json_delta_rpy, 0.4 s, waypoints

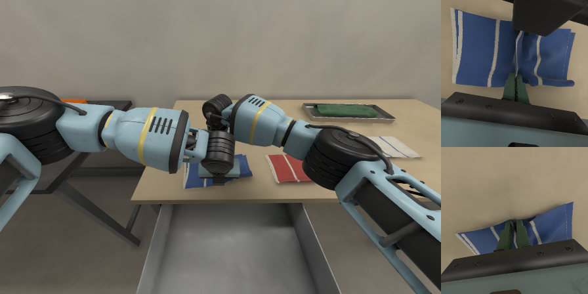R 603 9 865, 0 1 -100, 0 -100 -1, 11. L 501 4 869, 34 0 -94, -1 -100 0, 2. Base. Head 0 43. Camera 206 0 1288, 73 0 -68, 0 -100 0

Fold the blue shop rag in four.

{"right": {"position": {"x": 0.4, "y": 0.0, "z": 21.1}, "rotation": {"roll": 0.0, "pitch": 0.1, "yaw": 0.5}, "grip": 0.05}, "left": {"position": {"x": 0.5, "y": 0.6, "z": 21.9}, "rotation": {"roll": 0.0, "pitch": 0.8, "yaw": 0.5}, "grip": 0.00}, "head": {"pan": 0.0, "tilt": 0.1}}
